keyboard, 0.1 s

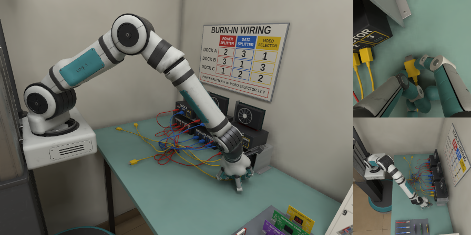R 272 487 658, 39 83 40, -58 56 -60, 39, tips 0 28 100, 17 -4 146, 16 22 108, -16 22 108, -16 -2 145. Base. Camera 1305, 2 36 93, 100 -6 0

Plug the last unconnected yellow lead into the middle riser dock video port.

> a2 f2 s1 q1 x1
